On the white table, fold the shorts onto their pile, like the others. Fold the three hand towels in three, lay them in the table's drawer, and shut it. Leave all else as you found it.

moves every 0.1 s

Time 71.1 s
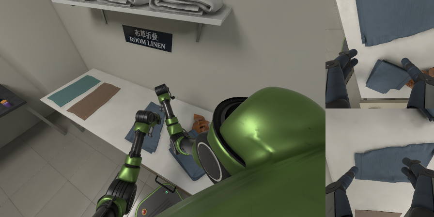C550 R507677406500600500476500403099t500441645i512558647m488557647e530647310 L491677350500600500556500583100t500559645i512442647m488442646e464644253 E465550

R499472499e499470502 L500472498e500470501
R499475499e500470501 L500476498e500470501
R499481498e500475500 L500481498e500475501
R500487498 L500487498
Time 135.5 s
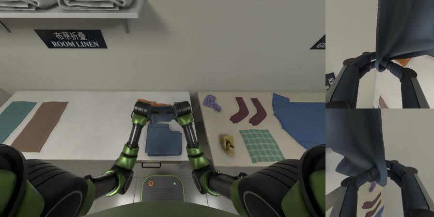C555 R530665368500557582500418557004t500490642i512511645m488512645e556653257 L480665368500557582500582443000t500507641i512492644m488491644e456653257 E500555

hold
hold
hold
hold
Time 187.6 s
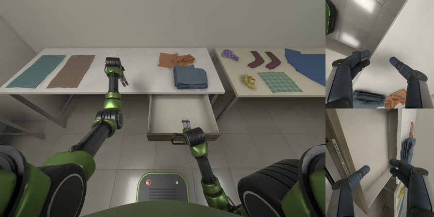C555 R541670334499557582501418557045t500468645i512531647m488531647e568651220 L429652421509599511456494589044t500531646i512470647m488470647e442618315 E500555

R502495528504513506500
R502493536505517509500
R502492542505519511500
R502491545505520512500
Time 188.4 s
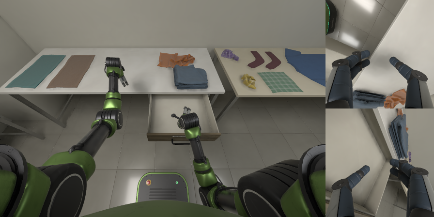C555 R543665358521551584538417541045t500468645i512531647m488531647e561654241 L429652421509599511456494589044t500531646i512470647m488470647e442618315 E500555

R499489542504520514500
R498489541503520514500
R497490539503520515500
R495490538502520515500
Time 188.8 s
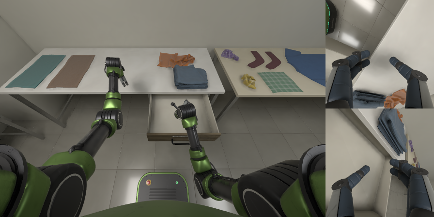C555 R543662371531552580558423528045t500468645i512531647m488531647e557653255 L429652421509599511456494589044t500531646i512470647m488470647e442618315 E500555

R495490536501520516500
R493490535501519516500
R493491533500519516500
R491492532500519516500
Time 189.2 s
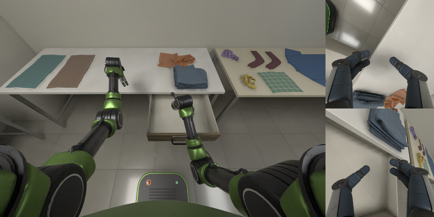C555 R541660382538557573574434513045t500468645i512531647m488531647e554650267 L429652421509599511456494589044t500531646i512470647m488470647e442618315 E500555

R490492530499519516500
R489492528498519516500
R487493527498519517500
R485493525497518517500
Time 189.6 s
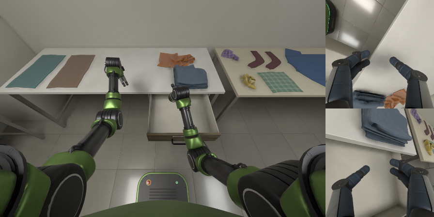C555 R538658391542565563586448497045t500468645i512531647m488531647e551646279 L430652421509599511456494589044t500531646i512470647m488470647e442618315 E500555

R481494523497518517500
R475494521496517517500
R469494519495517518500
R463494517494516518500
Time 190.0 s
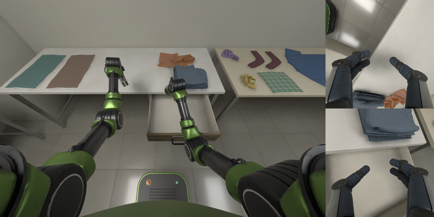C555 R531657398540575552591464482045t500468645i512531647m488531647e547640289 L429652420509599511456494589044t500531646i512470647m488470647e442618315 E500555

R457494514493516519500
R451495510492515518500
R446495507491514518500
R442495503491513518500
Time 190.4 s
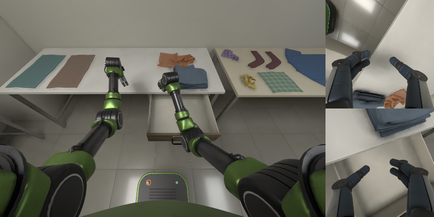C555 R516656402532586539593480468045t500468645i512531647m488531647e541633297 L430652420509599511456494589044t500531646i512470647m488470647e442618314 E500555

R441495499490513517500
R440495495490512516500
R440495492489511515500
R441495488489510514500
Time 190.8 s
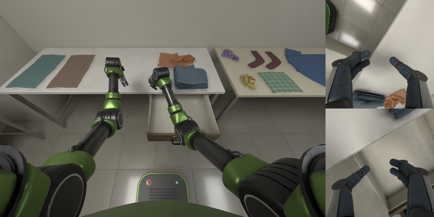C555 R497655401521595525590492457045t500468645i512531647m488531647e534626303 L430652420509599511456494589044t500531646i512470647m488470647e442618314 E500555

R441495486489509513500
R442495483489509512500
R443496481489508512500
R448496480489508510500
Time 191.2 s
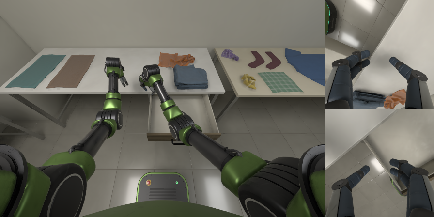C555 R478654396510599512586498449045t500468645i512531647m488531647e527619306 L430652420509599511456494589044t500531646i512470647m488470647e442618314 E500555

R454497481490507509500
R463497483492505507500
R473498486494504505500
R483498491
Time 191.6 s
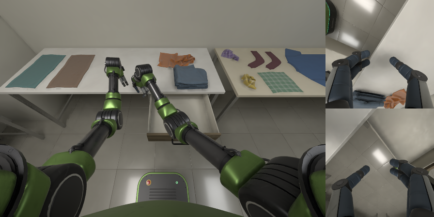C555 R465653391502600502583499444045t500468645i512531647m488531647e522615307 L430652420509599511456494589044t500531646i512470647m488470647e443618314 E500555

R492499495498501502500
hold
hold
hold
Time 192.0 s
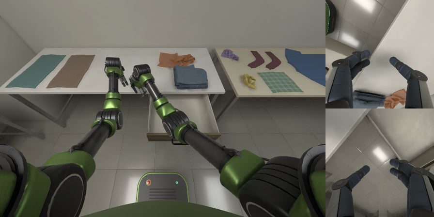C555 R463653390501600500582499443045t500468645i512531647m488531647e521614307 L430652420509599511456494589044t500531646i512470647m488470647e443618314 E500555

hold
hold
R502498498
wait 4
R501499498 B500501499
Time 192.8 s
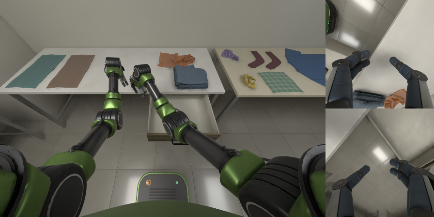C555 R463653390500600500582499443045t500468645i512531647m488531647e521614307 L430652420509599511456494589044t500531646i512470647m488470647e442618314 E500555

B502504497
B505509494
B509515490
B512520486
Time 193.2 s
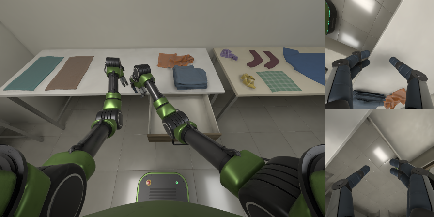C555 R462653390500600500582500443045t500468645i512531647m488531647e521615307 L429652421508599511456494589044t500531646i512470647m488470647e442618314 E500555

B515524482
B517528479
B520533476
B522537474
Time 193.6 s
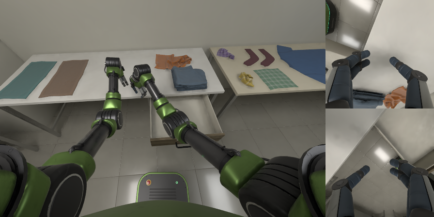C555 R463653390500600500582500443045t500468645i512531647m488531647e522614306 L429652421508599511456494589044t500531646i512470647m488470647e443618313 E500555

B525541471
B528545467
B530549464
B532551462
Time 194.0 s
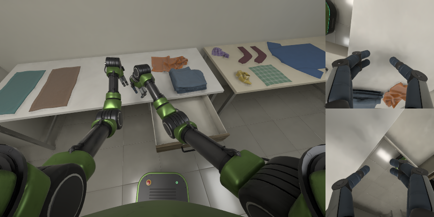C555 R463653390500600500582500443045t500468645i512531647m488531647e523614306 L430652421509599511456494589044t500531646i512470647m488470647e444618312 E500555

B534554461
B536557459
B537559457
B539561455
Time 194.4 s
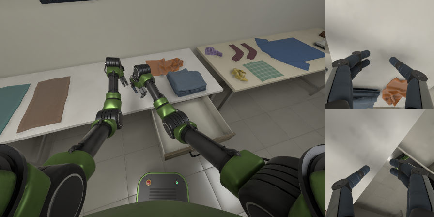C555 R463653390500600500582500443045t500468645i512531647m488531647e523614306 L430652421509599511456494589044t500531646i512470647m488470647e444618312 E500555

B540563454
B541564453
B541565452
B542565452
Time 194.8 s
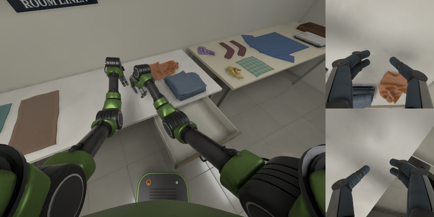C555 R463653390500600500582499443045t500468645i512531647m488531647e523614305 L430652421509599511456494589044t500531646i512470647m488470647e445618312 E500555

B542565452
B541565452
B541565452
B540564453
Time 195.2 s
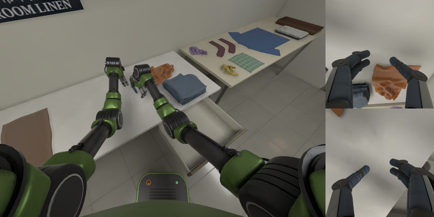C555 R463653390500600500582500443045t500468645i512531647m488531647e524615305 L430652421509599511456494589044t500531646i512470647m488470647e445618312 E500555

B540563454
B538561455
B537559457
B536556459
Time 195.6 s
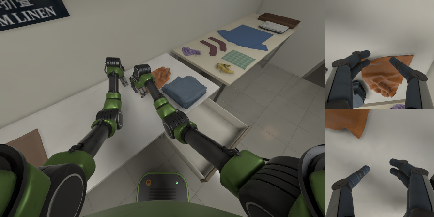C555 R463653390500600500582499443045t500468645i512531647m488531647e524615305 L430652420509599511456494589044t500531646i512470647m488470647e445618312 E500555

B534554460
B532551462
B530548465
B528544468
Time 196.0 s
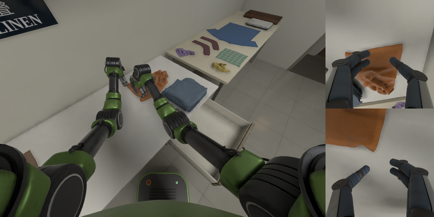C555 R463653390500600500582499443045t500468645i512531647m488531647e523615305 L430652420509599511456494589044t500531646i512470647m488470647e444618312 E500555

B525541470
B522537473
B519532477
B517528480
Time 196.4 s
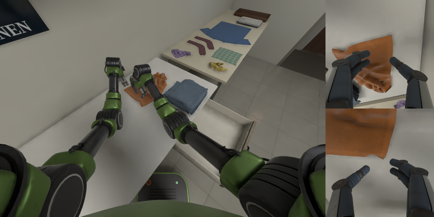C555 R463653389501600500582499443045t500468645i512531647m488531647e523615306 L430652420509599511456494589044t500531646i512470647m488470647e444618313 E500555

B514523483
B511519486
B508514490
B505509494
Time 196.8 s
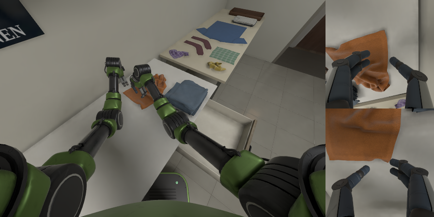C555 R463653389500600500582499443045t500468645i512531647m488531647e522615306 L430652420509599511456494589044t500531646i512470647m488470647e443618314 E500555

hold
hold
hold
hold
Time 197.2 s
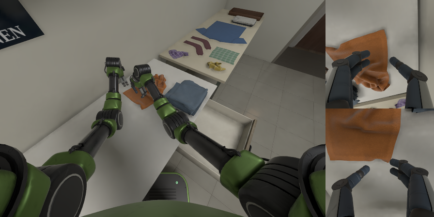C555 R463653390500600500582500443045t500468645i512531647m488531647e521615307 L430652420508599511456494589044t500531646i512470647m488470647e442618315 E500555

hold
hold
hold
hold
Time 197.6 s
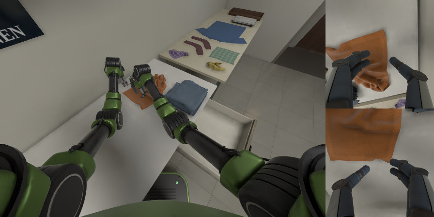C555 R463653390501600500582499443045t500468645i512531647m488531647e521614307 L430652420509599511456494589044t500531646i512470647m488470647e443618314 E500555

hold
hold
hold
hold
R501503498 L501503498499499501500
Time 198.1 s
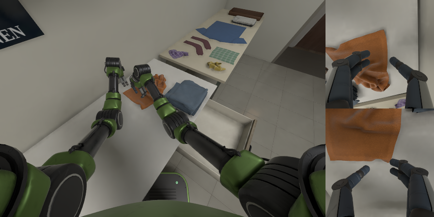C555 R463653390500600500582499443045t500468645i512531647m488531647e521615307 L430652420509599511456494589044t500531646i512470647m488470647e443618314 E500555

R501507496500501500500 L500507496498498501500
R500515494500503500500 L500515494497496502500
R500521493500504500500 L500522493496495503500
R499528493500505500500 L500529492495493504500
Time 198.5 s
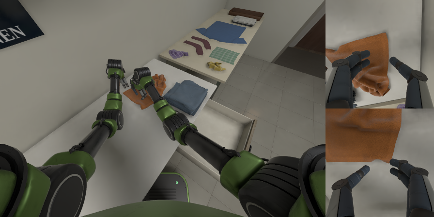C555 R463658388501600500580499441045t500468645i512531647m488531647e521616306 L429657419506600508452496588044t500531646i512470647m488470647e443619314 E500555

R499533494501505501500 L500534493494492505500
R499537494501505501500 L500537494493492505500
R500538495501504500500 L500538496494493505500
R501536497500503500500 L500535497
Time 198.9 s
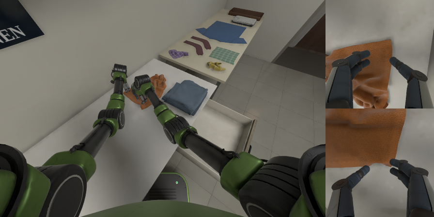C555 R462669387500600500577500437045t500468645i512531647m488531647e522620303 L429669418501600501445500584044t500531646i512470647m488470647e445618315 E500555

R501533498 L501532498
R501526498 L501526498
R501519499 L501519498
R501511499 L501511498500500500500
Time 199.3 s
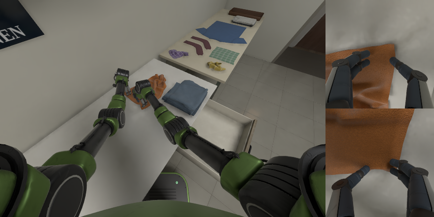C555 R462678387500600500577500436045t500468645i512531647m488531647e522620302 L429677417500600500444500583044t500531646i512470647m488470647e445617316 E500555

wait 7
L501498498
hold
hold
hold
R501500498 L501500498
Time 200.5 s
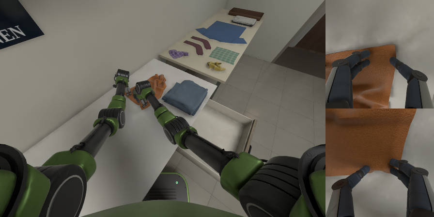C555 R462679387500600500577500436045t500468645i512531647m488531647e522620302 L429678417500600500444500583044t500531646i512470647m488470647e445617316 E500555

R501502498 L501501498
R501503498 L501503498
R501504499 L501504499
R501504499 L501504499
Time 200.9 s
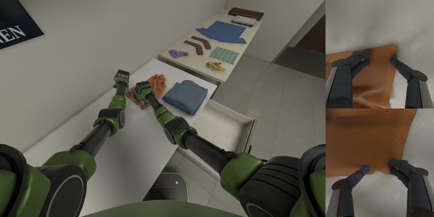C555 R462680387500600500577500436045t500468645i512531647m488531647e522620302 L429680417500600500444500583044t500531646i512470647m488470647e445617316 E500555

R501504499 L501503499
R501505499 L501504499
R501505499 L501505499
hold
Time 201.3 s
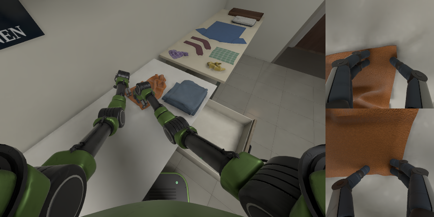C555 R462680388500600500577500436046t500469645i512531646m488531647e522620303 L429680418500600500444500583044t500531646i512470647m488470647e445616317 E500555

Li500499500m500499500
Rm500499500 L501503499
hold
Rt500503500i500497500m500497500 L501503498t500497500i500502500m500502500
Rt500511497i500491498m500491498 Lt500491498i500507499m500507499
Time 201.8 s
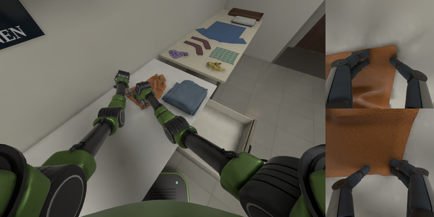C555 R462680388500600500577500436043t500470645i512530646m488530646e522619304 L429680418500600500444500583042t500530645i512470646m488470646e445616317 E500555

Rt500519495i500485497m500485497 Lt500485496i500511498m500512498
Rt500517495i500486497m500486497 L501503498t500487496i500511498m500511498
Rt500511497 L500503498t500491498i500509498m500510498
R501502499t500504500i500496500m500496500 L500502498t500498501i500505500m500506500
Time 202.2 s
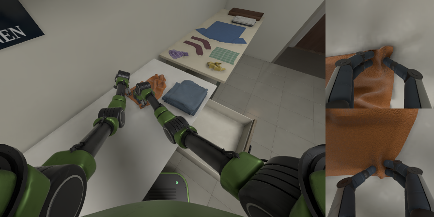C555 R462681388500600500577500436017t500483642i512516643m488518644e522619303 L429681417500600500444500583020t500516642i512480644m488478645e445616317 E500555

R501503499t500501501i500500501m500499501 L500502498t500502502i500502501m500504500
Rt500500501i500502502m500500501 Lt500503502
R501504498t500499501i500503502m500501501 Lt500503502i500500501m500503501
Rm500501502 Lm500502501
R501505498t500498501i500503501m500502501 Lt500503501i500499501
Rt500496502i500505502m500504502 L500504498t500505501i500497501m500499500
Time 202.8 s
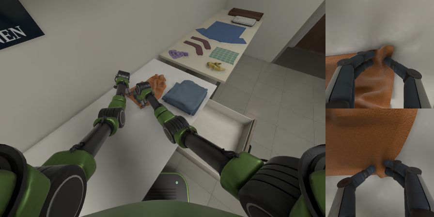C555 R461681388500600500577500436019t500481644i512517645m488518645e521619304 L429681418500600500444500583021t500518644i512481646m488479646e445616317 E500555

R501505499t500494502i500507502m500506502 Lt500507501i500495501m500497500
Rt500494501i500508502m500507502
R501504498t500494501i500508502m500507502 L500503498t500506501i500494501m500497501
Rt500494501i500509502m500508502 Lt500505501i500494501m500496501
